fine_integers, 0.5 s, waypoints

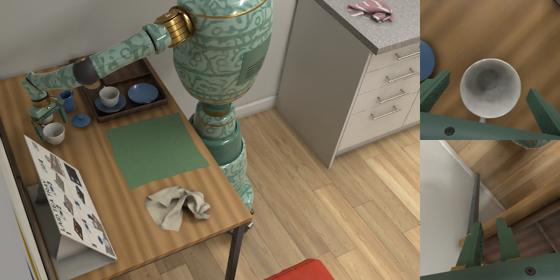R 331 -100 889, 20 17 -97, -65 76 0, 20. L 355 577 829, -25 -2 -97, -9 100 0, 108. Base. Camera -918 1353 2301, 39 -56 -73, -78 -62 6
33129,-10048,88884,-10002,27113,1331,2000,35546,57688,82888,1271,-28853,188,10816,0,0,0

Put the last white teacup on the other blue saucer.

33114,-10050,88890,-10003,27112,1333,2000,35108,57642,79593,1262,-28893,129,10816,0,-2,1
